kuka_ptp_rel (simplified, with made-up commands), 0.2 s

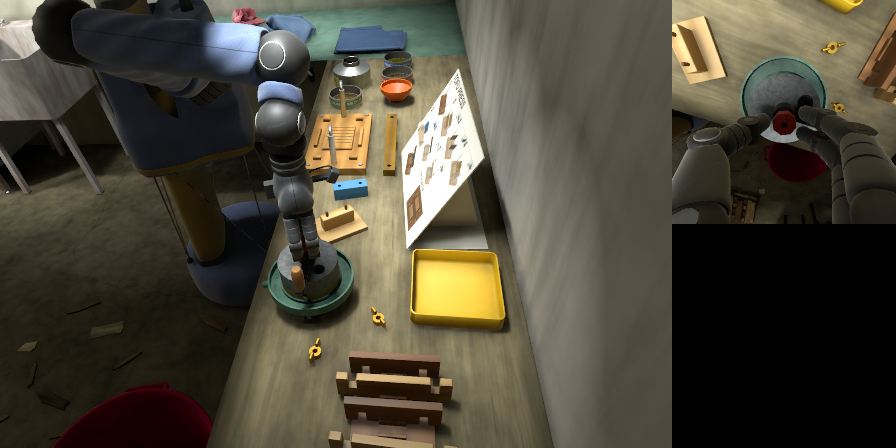R joints 30 131 -45 90 -82 34 158, 264 -961 169, 0 -1 -100, -2 -100 1, 35, tips 0 -30 177, 15 28 178, -15 28 178. Torso joints 443. Base. Camera 257 -1622 796, 8 74 -67, 98 -19 -9

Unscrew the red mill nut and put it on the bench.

PTP_REL {A1 -0.99, A2 0.75, A3 -0.55, A4 0.49, A5 1.74, A6 0.87, A7 9.38}
GRIP(24.8)
SET_thumb({thumb_x 0.0, thumb_y 3.0, thumb_z 0.0})
SET_index({index_x 0.0, index_y -4.0, index_z 0.0})
SET_middle({middle_x 0.0, middle_y -4.0, middle_z 0.0})
SET_torso({t1 1.1})
